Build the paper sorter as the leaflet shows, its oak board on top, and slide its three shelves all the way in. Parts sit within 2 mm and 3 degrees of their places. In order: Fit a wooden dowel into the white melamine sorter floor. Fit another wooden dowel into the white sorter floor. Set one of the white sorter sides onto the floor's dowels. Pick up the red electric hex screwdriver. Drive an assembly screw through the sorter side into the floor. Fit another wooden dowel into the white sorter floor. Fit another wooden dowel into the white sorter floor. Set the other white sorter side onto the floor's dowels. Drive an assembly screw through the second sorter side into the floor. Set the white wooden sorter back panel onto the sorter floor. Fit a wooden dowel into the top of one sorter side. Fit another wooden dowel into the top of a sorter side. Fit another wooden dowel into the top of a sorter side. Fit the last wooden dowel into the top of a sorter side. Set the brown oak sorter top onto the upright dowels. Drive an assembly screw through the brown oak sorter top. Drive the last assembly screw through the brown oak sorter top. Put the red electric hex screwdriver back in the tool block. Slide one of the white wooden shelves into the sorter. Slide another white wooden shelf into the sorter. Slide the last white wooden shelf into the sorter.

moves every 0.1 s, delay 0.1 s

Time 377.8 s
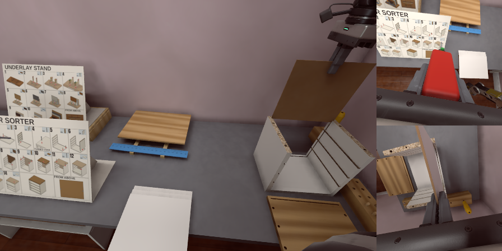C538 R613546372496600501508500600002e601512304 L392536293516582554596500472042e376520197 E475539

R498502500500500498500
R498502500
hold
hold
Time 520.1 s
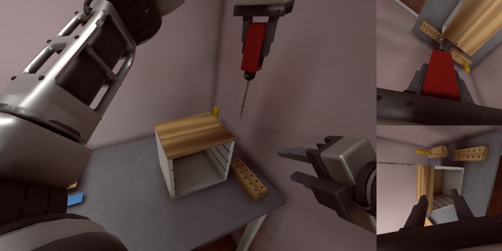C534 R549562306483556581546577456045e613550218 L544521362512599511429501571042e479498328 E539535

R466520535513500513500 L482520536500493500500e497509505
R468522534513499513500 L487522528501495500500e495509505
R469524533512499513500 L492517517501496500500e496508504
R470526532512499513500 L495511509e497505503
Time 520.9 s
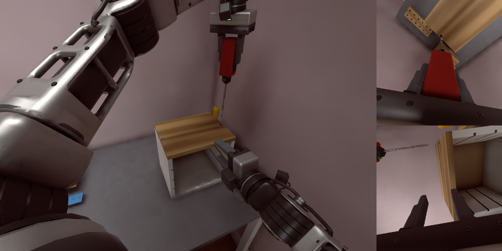C534 R522581335466514593511599490045e584587228 L535531380511599512421501562042e477503331 E539535

R492524510506498506500
R496516505503499504500
R499508502
hold
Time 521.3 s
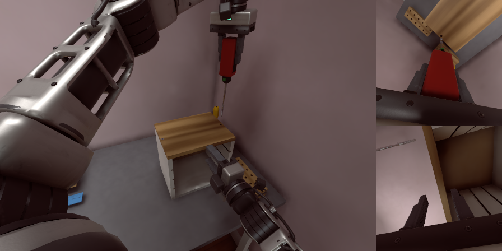C534 R518590341462500593500600500045e571596226 L535531380510599513421501562042e477503331 E539535

R501500500
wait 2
R500500500
R499500502 L500500499
R498500504 L500503499
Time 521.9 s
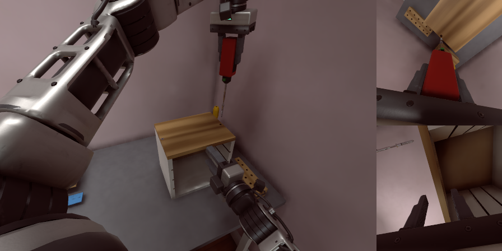C534 R518591341463500593500600500045e571596225 L535531380510599513421501562042e477503331 E539535

R496500509501500500500 L500508500
R494501515 L501512500
R492500519 L501514500
R491500522500501500500 L501514500
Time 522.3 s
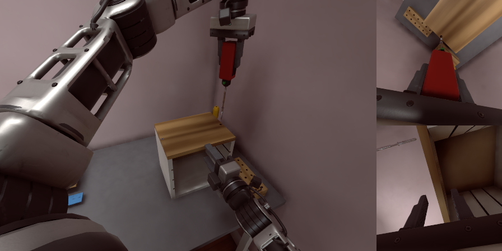C534 R516591345462499593500600500045e568595229 L535534380510599513421500562042e475505332 E539535

R491501522 L500512500
R491501520 L500510499
R494500516500501499500 L500507499
R496500511 L500504500
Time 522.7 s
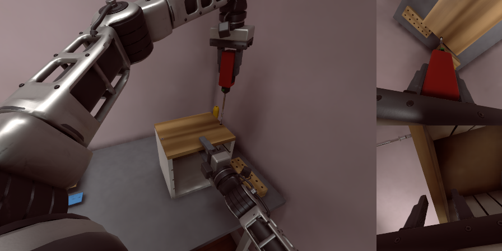C534 R513591354463499593500600501045e561592237 L535540380510599513421501562042e473508334 E539535

R497500506 L500501500
hold
R500500500 L500499499
hold
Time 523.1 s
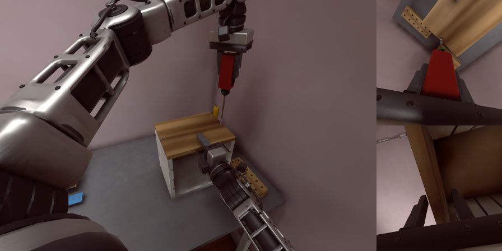C534 R511591358464500593501600501045e558591239 L535542380510599512421501562042e473508334 E539535

L500499500
R500500500
R500500500500500500460
R500500500500500500460
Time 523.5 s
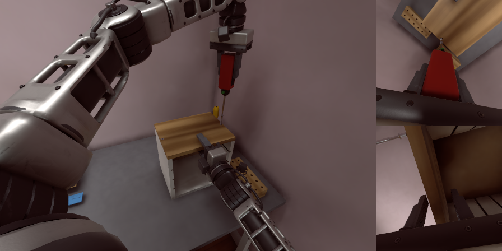C534 R512592358464500593501600500045e558591239 L535542380510599512421501562042e473509334 E539535

R500499500500500500470
hold
R500502500
hold
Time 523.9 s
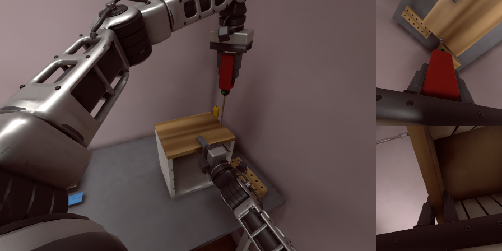C534 R512591358464500593500600500015e558591240 L535542380510599513421501562042e473509334 E539535

hold
L500500500
L500502500
L500504500
L500506500
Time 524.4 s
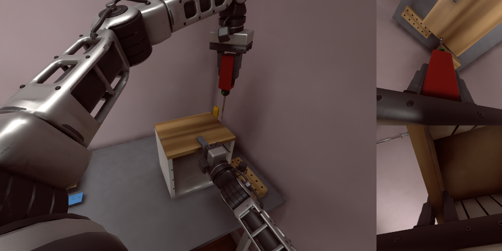C534 R512591358464500593500600500015e558591240 L535542380510599513421501562042e473509334 E539535

L500507500
L499506500
L499507500
L500508501
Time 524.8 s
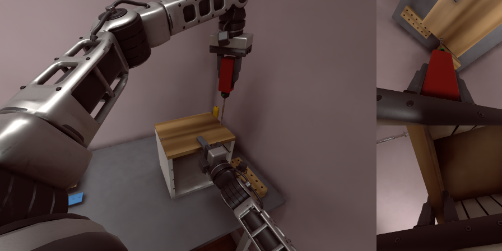C534 R512591358464500593500600500015e559591240 L536544380511599513421500562042e472510335 E539535

L500508501500500501500
hold
hold
hold
